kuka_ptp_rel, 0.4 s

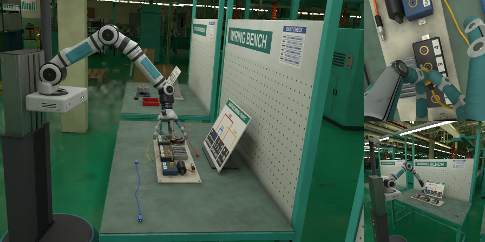R joints -9 47 90 -36 43 -88, 679 -7 939, 14 -38 -91, -52 75 -40, 4, tips 0 -3 138, 89 -29 145, 11 6 143, -12 6 142, -89 -29 145. Torso joints 763. Base. Camera 895 -1758 1531, -8 96 -27, 99 10 6

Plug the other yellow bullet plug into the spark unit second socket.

PTP_REL {A1 6.28, A2 2.70, A3 -7.68, A4 30.96, A5 7.01, A6 -20.44}
GRIP(0.0)
SET_middle({middle_x -1.0, middle_y 0.0, middle_z 0.0})
SET_ring({ring_x 1.1, ring_y 0.0, ring_z 0.0})
